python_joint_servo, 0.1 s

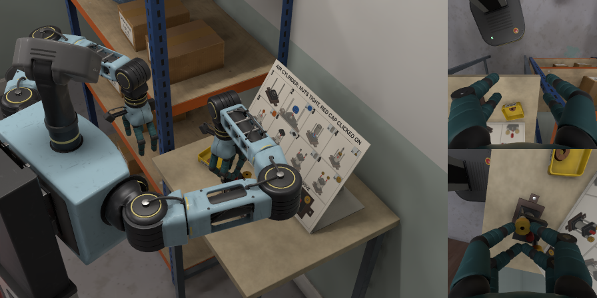R joints 91 34 -91 107 89 -94 67, 435 -104 128, 1 -8 -100, 100 9 0, 19, tips 19 -17 130, 19 18 131, -19 4 127, -19 -7 127. L joints 89 51 -82 134 95 -96 -22, 329 134 159, 0 0 -100, 26 96 0, 72, tips 19 44 131, 19 -44 131, -19 -44 131, -19 44 131. Torso joints 659. Base. Camera -340 -859 1255, 51 51 -69, 71 -70 1
right.servo_j([1.594, 0.599, -1.592, 1.863, 1.553, -1.633, 1.177])
right.gripper.move(0.019)
right.move_thumb(0.019, -0.017, 0.130)
right.move_index(0.019, 0.018, 0.131)
right.move_middle(-0.019, 0.004, 0.127)
right.move_ring(-0.019, -0.007, 0.127)
left.servo_j([1.551, 0.891, -1.428, 2.346, 1.651, -1.671, -0.377])
left.gripper.move(0.072)
left.move_thumb(0.019, 0.044, 0.131)
left.move_index(0.019, -0.044, 0.131)
left.move_middle(-0.019, -0.044, 0.131)
left.move_ring(-0.019, 0.044, 0.131)
torso.move(0.659)
base.move(0.000, 0.000, 0.000)

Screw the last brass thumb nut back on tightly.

right.servo_j([1.593, 0.597, -1.587, 1.859, 1.608, -1.641, 1.839])
right.gripper.move(0.004)
right.move_thumb(0.018, -0.002, 0.125)
right.move_index(0.019, -0.006, 0.120)
right.move_middle(-0.019, -0.006, 0.121)
right.move_ring(-0.019, 0.003, 0.122)
left.servo_j([1.553, 0.891, -1.426, 2.346, 1.654, -1.673, -0.378])
left.move_index(0.019, -0.045, 0.131)
left.move_ring(-0.019, 0.045, 0.131)
torso.move(0.658)
